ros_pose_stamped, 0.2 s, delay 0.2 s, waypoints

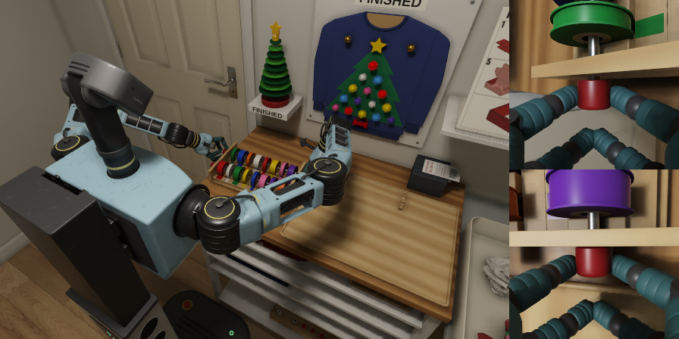R 560 -248 41, -21 27 -94, 98 4 -21, 20, tips 19 -18 130, 19 18 130, -19 5 127, -19 -6 127. L 543 129 39, 65 -35 -68, -73 -3 -69, 17, tips 19 16 130, 19 -16 130, -19 -5 130, -19 5 130. Base. Camera -219 -510 802, 63 40 -66, 51 -86 -4
right_pose: {position: {x: 0.5600, y: -0.2477, z: 0.0405}, orientation: {x: -0.692, y: -0.701, z: -0.022, w: 0.171}}
right_gripper: {position: 0.0196}
right_thumb: {thumb_x: 0.0191, thumb_y: -0.0177, thumb_z: 0.1298}
right_index: {index_x: 0.0186, index_y: 0.0181, index_z: 0.1304}
right_middle: {middle_x: -0.0186, middle_y: 0.0049, middle_z: 0.1267}
right_ring: {ring_x: -0.0186, ring_y: -0.0057, ring_z: 0.1270}
left_pose: {position: {x: 0.5427, y: 0.1290, z: 0.0386}, orientation: {x: -0.609, y: 0.684, z: -0.377, w: 0.139}}
left_gripper: {position: 0.0166}
left_thumb: {thumb_x: 0.0188, thumb_y: 0.0163, thumb_z: 0.1296}
left_index: {index_x: 0.0186, index_y: -0.0165, index_z: 0.1300}
left_middle: {middle_x: -0.0186, middle_y: -0.0047, middle_z: 0.1298}
left_ring: {ring_x: -0.0186, ring_y: 0.0047, ring_z: 0.1297}
base: {forward: 0.0000, left: 0.0000, turn_left: 0.000}

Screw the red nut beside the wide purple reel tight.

right_pose: {position: {x: 0.5601, y: -0.2471, z: 0.0406}, orientation: {x: -0.681, y: -0.719, z: -0.108, w: 0.087}}
right_gripper: {position: 0.0273}
right_thumb: {thumb_x: 0.0191, thumb_y: -0.0217, thumb_z: 0.1301}
right_index: {index_x: 0.0186, index_y: 0.0211, index_z: 0.1303}
right_middle: {middle_x: -0.0186, middle_y: 0.0079, middle_z: 0.1267}
right_ring: {ring_x: -0.0186, ring_y: -0.0096, ring_z: 0.1272}
left_pose: {position: {x: 0.5420, y: 0.1305, z: 0.0376}, orientation: {x: -0.656, y: 0.690, z: -0.301, w: 0.053}}
left_gripper: {position: 0.0025}
left_thumb: {thumb_x: 0.0181, thumb_y: -0.0083, thumb_z: 0.1170}
left_index: {index_x: 0.0176, index_y: 0.0216, index_z: 0.1040}
left_middle: {middle_x: -0.0186, middle_y: 0.0293, middle_z: 0.1024}
left_ring: {ring_x: -0.0186, ring_y: -0.0302, ring_z: 0.1018}
base: {forward: 0.0000, left: 0.0002, turn_left: 0.000}
